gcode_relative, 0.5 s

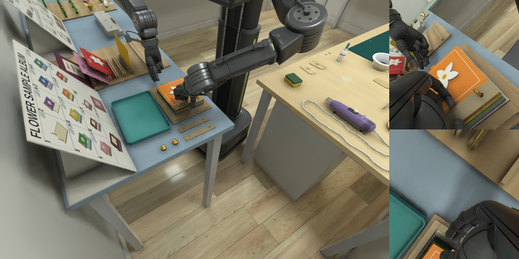R 473 55 856, 28 78 -56, -19 -52 -83, 17, tips 12 24 105, 19 54 105, 5 55 105, -8 34 56, -18 33 50. L 467 233 836, 0 0 -100, 18 98 1, 10, tips 14 -23 91, 15 -53 92, 5 -38 54, -8 -35 48, -18 -35 44. Base. Camera 845 656 1368, -45 -46 -77, -72 69 1

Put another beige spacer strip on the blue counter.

T1 G91 G1 X-2.8 Y4.6 Z-10.0 A-0.7 B-0.2 C0.0 S17.0
T2 G91 G1 X0.3 Y-0.6 Z0.0 A0.0 B0.0 C0.0 S0.0
